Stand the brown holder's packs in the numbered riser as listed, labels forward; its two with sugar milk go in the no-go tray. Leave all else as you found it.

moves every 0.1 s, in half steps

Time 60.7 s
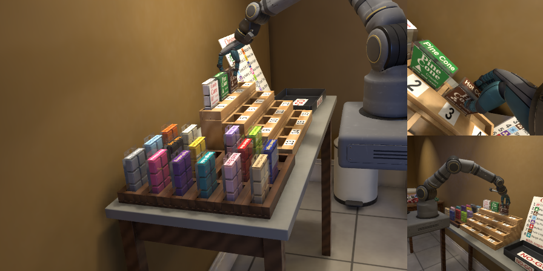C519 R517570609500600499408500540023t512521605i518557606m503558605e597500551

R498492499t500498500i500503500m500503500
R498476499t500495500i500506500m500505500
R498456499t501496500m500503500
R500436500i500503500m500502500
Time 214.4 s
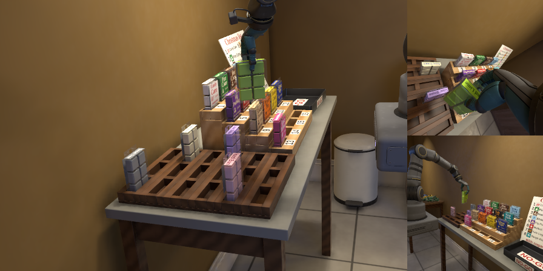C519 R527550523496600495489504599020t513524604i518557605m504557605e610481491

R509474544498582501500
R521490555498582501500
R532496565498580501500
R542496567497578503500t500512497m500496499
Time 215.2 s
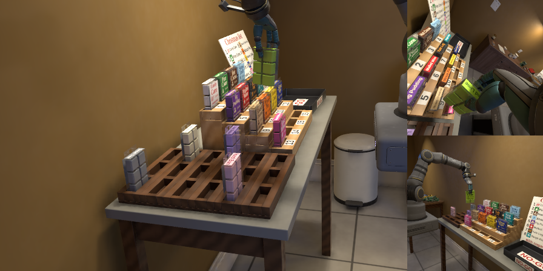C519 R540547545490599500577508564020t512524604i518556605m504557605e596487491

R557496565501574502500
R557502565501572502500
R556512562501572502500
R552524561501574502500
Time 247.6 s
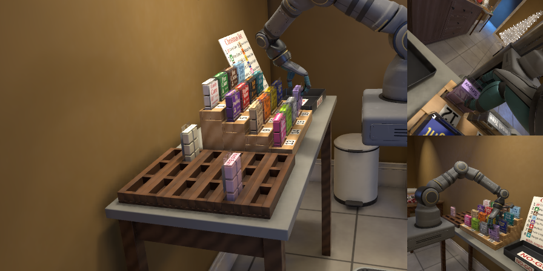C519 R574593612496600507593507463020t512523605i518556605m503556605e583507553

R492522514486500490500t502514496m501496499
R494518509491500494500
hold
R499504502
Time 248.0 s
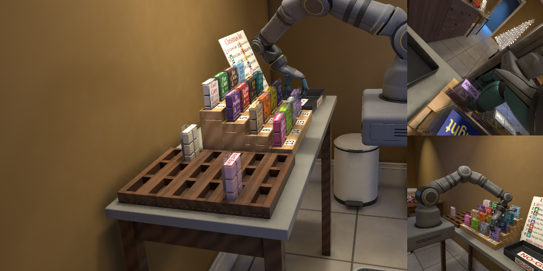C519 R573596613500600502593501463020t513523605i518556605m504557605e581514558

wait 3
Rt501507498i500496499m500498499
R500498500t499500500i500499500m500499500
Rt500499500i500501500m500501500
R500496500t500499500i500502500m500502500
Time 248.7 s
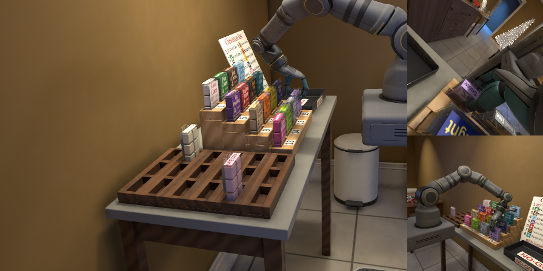C519 R573596613500600502593501463023t512522605i518557605m504557605e581513558

Rt500498500i500503500m500503500
R500492500t500498500i500503500m500503500
R500476500t500494500i500505500m500504500
R499456502t500495500i500503500
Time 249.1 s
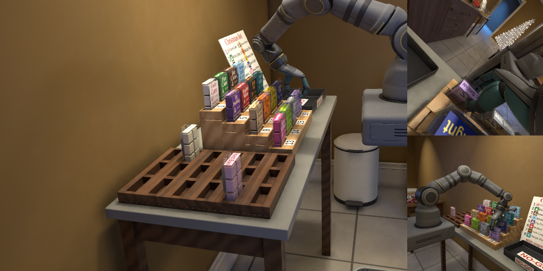C519 R573595613500600502593501463028t512519605i518561605m504561605e581513558

R500436500498494499500t500497500
R499430498498486499500
R492442477500474500500
R483460454500462500500
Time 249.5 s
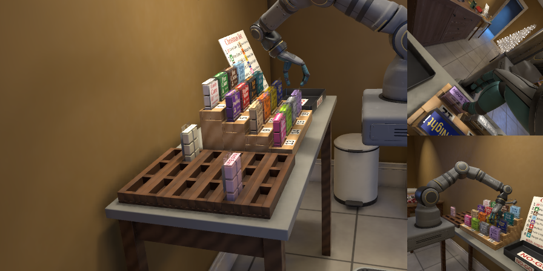C519 R573583612499600501595501470033t512516605i518562605m504563605e584506554

R475474431500452500500
R472480418500446500500
R468484411498444499500
R467484406498444499500
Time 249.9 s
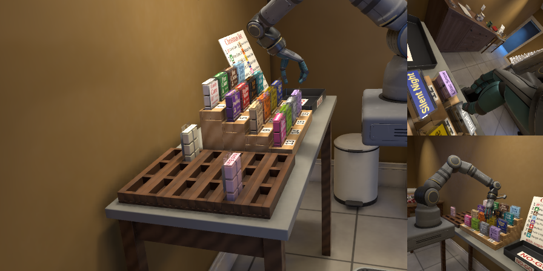C519 R568579598499600501600501502033t512516605i518562605m504563605e588497541

R467486406499444498500
R467486406500444500500
R467488406500446500500
R467488406500446500500
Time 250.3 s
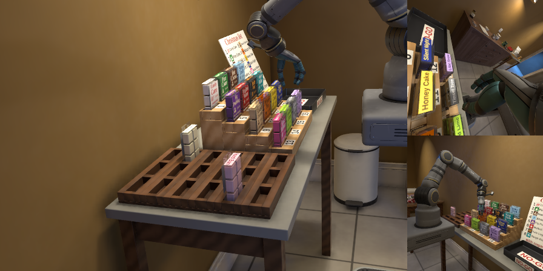C519 R562577581498600501593501537033t512516605i518562605m504563605e596491531

R465490406500446500500
R465490406498444499500
R463492407498444499500
R463494407499444498500
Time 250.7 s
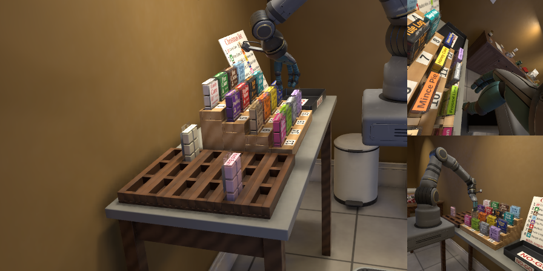C519 R556575563499600500575501566033t512516605i518562605m504563605e603487526

R460494409500444500500
R460496411500444500500
R460498411500444500500
R460500411500444500500
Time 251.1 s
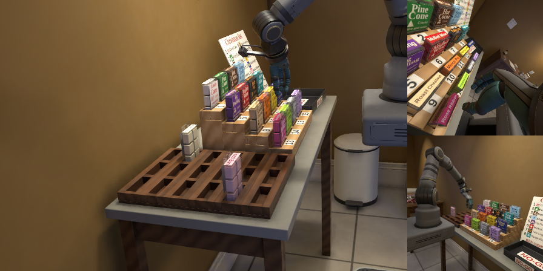C519 R548574546499600500547500588033t512516605i518562605m504563605e606486521

R458502410498444499500
R455502412498442499500
R455504413500442500500
R452506415500442500500
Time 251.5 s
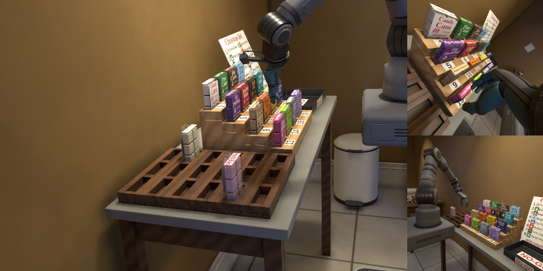C519 R541575530500600500512500599033t512516605i518562605m504563605e606487517

R452508415500444500500
R452508417498444499500
R452510417498442501500
R452512417499442502500
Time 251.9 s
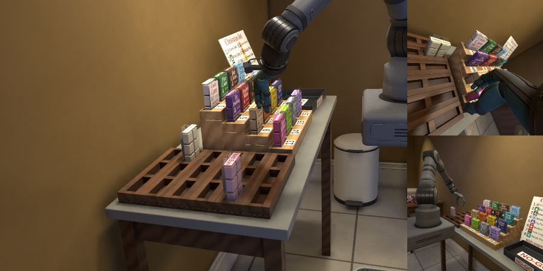C519 R532577514500600500477501597033t512516605i518562605m504563605e604490512

R449512418499442502500
R449514418500442500500
R449514418500442500500
R449514420500442500500
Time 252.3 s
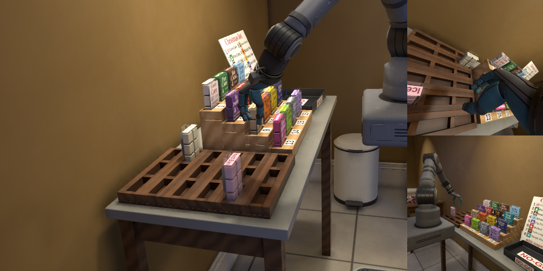C519 R523579498500600500443500582033t512516605i518562605m504563605e601493508

R449514418499444502500
R449512420498444501500
R450512423498444501500
R453510429498448499500
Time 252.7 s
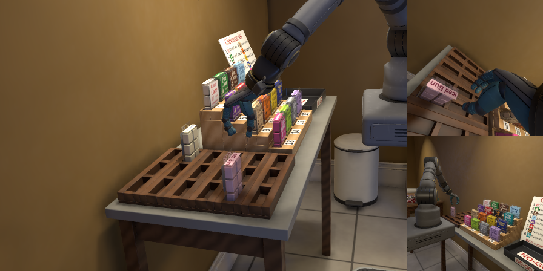C519 R514582483500600500418500557033t512516605i518562605m504563605e597498505

R462508447500458500500
R475506462499468502500
R486504482498480501500
hold
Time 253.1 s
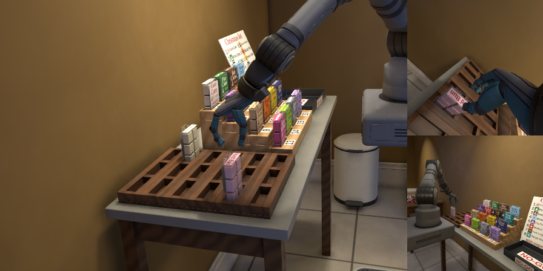C519 R508583475500600500407500537033t512516605i518562605m504563605e594501505

hold
R499498502
hold
R499502502
R499516502
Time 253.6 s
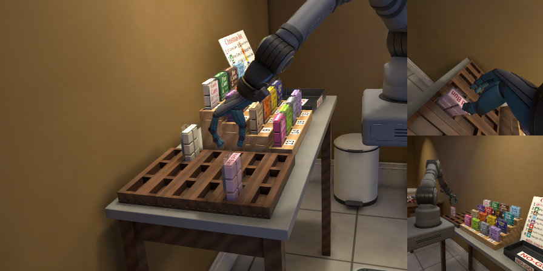C519 R508584474500600499407500536033t512516605i518562605m504563605e594501505

R500536500
R502552501502500501500
R501558502
R501552502
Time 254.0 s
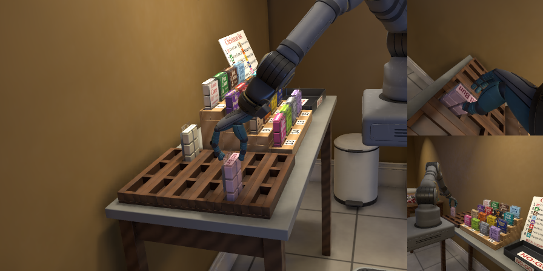C519 R508593474500600500407500537033t512516605i518562605m504563605e592505502

R499542502
R499524502
R499512502
hold
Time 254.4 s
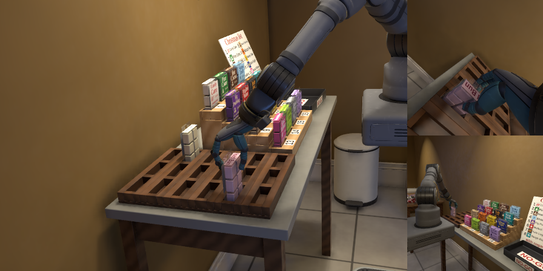C519 R508597474500600500407500537033t512516605i518562605m504563605e591508501

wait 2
Rt500508500i500494500m500494500
Rt500512500i500488500m500489500
Rt500505500i500492500m500493500
Rt501506498i500497499m500499499
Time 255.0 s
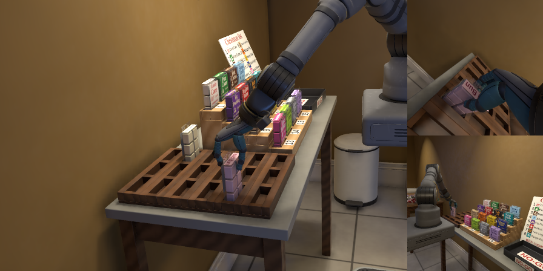C519 R508597474500600500407500537021t512522605i518556606m504556606e591508501

Rt501511496i500496498m500500498
Rt502516495i499494497m500498498
R501484502t501513496
R501462502i499491498m500495499
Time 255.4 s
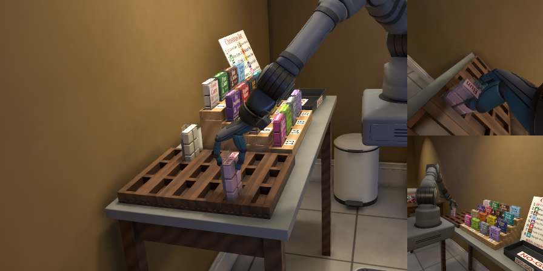C519 R508597474500600500407500537019t513525604i517557605m504557605e591508501

R499432502500502500500t501511497i500491498
R499406502500504500500
R500392515500506500500
R501394533
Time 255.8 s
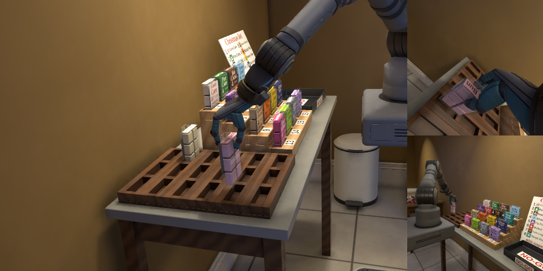C519 R508582475500600500408500538019t513525604i518556605m504557605e594501504

R502404561500504500500
R504414586
R505422607
R505428615
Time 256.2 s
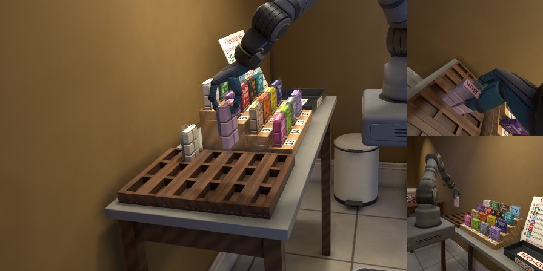C519 R509566488499600500408499540019t513525604i518556605m504557605e600492514

R505434619
R505438621501502498500
R504440623
R506442624
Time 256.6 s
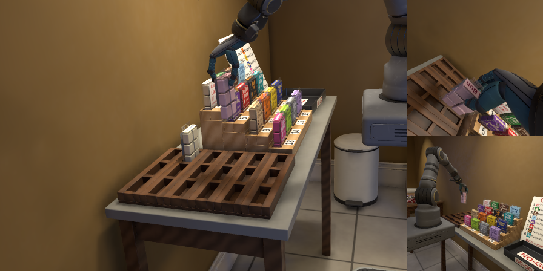C519 R509555510500600500409500540019t513525604i518556605m504557605e607485524

R508446624500500500500
R510450625
R516454626
R520458627
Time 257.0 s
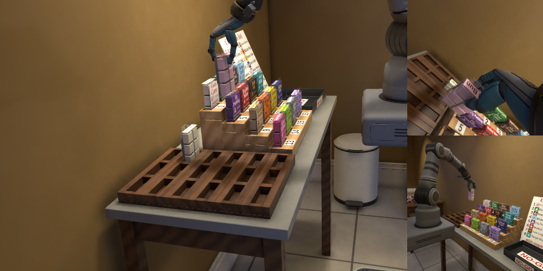C519 R511546532500600500409500540019t513525604i518556605m504557605e613482531

R526462629
R530468630
R534472629
R538478628
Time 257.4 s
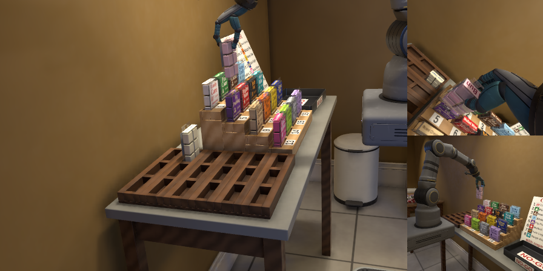C519 R516540556500600500409500540019t513525604i518556605m504557605e618480536

R543482627
R547488626
R550492625
R554496624
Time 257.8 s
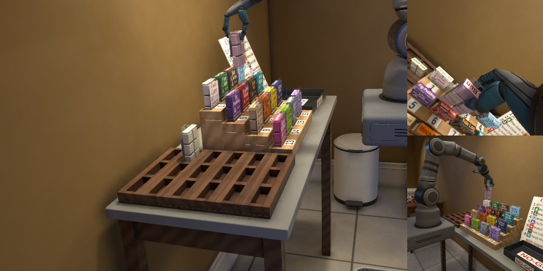C519 R524537578500600500409500541019t513525604i518556605m504557605e620480539

R557500621500502500500
R561502622
R561506620
R564510618
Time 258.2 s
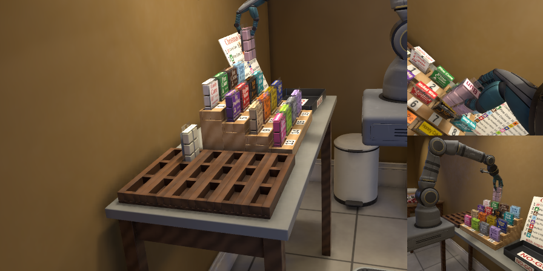C519 R535537600499600500409500541019t513525604i518556605m504557605e620481543

R567514615
R569518614
R569520614
R569522614
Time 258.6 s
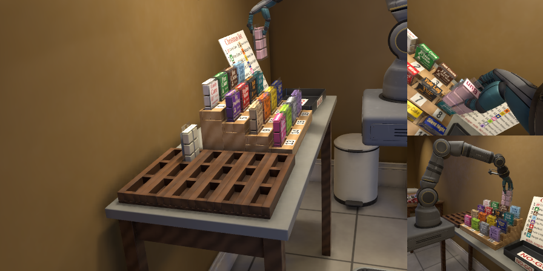C519 R547540621500600500409500541019t513525604i518556605m504557605e617483550

R567526613
R567532613502502501500
R566538611
R565544606
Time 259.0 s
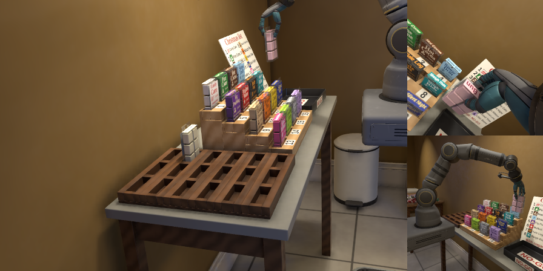C519 R559546642499600500409499542019t513525604i518556605m504557605e613488562

R562556601501502498500
R558570594
R546590576500504500500
R530608549502504501500
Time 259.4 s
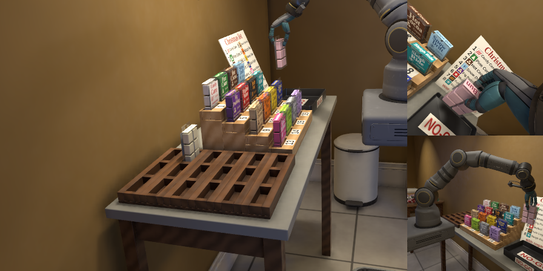C519 R570558659500600500410500543019t513525604i518556605m504557605e612498576

R514620524502504501500
R504622507502504501500e488536528
R500608500500504500500
R501586498
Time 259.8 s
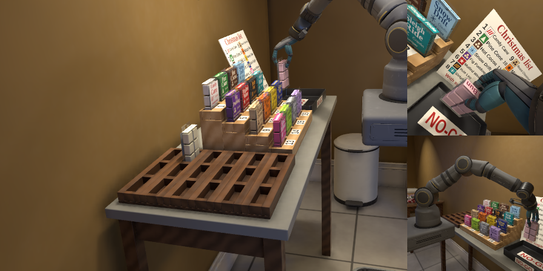C519 R572580662500600500411500545019t513525604i518556605m504557605e611505582

R501554498t500511497
R500526500
hold
hold
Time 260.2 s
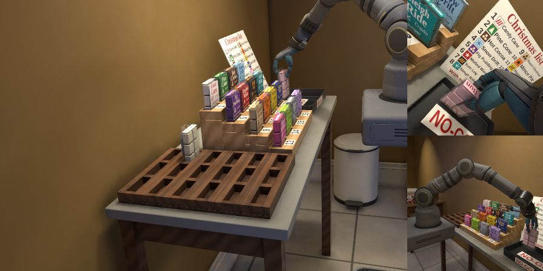C519 R572587662500600500411500546019t512525604i518556605m504557605e611507584

hold
R501516498501502502500
R501534496503502505500
R501546496503502505500
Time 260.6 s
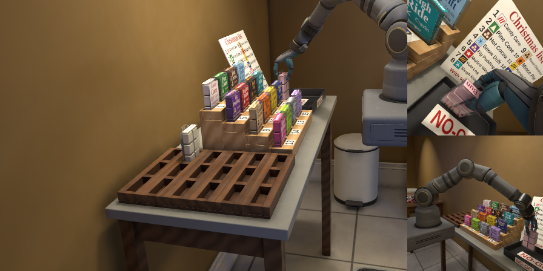C519 R572591662498600501411498546019t512525604i518556605m504557605e611508584

R501544498503502505500
R501536498503502503500
R501528498
R501516498
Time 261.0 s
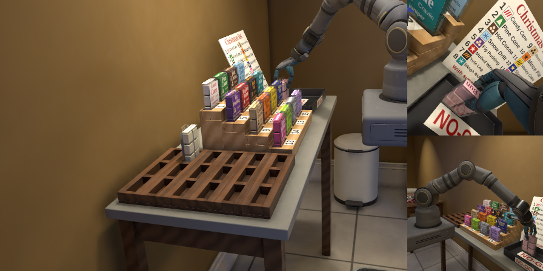C519 R572597662496600503412495547019t512525604i518556605m504557605e613510586

hold
hold
hold
Rt501506499i500496499m500498499
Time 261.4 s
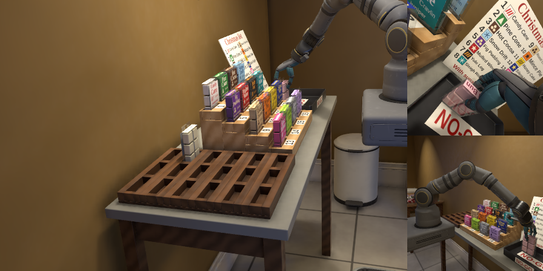C519 R572598662496600503412495547019t512525604i518556605m504557605e613510586

Rt499500500i500499500m500499500
Rt500499500i500501500m500501500
Rt500499500i500502500m500502500
Rt500499500i500503500m500503500
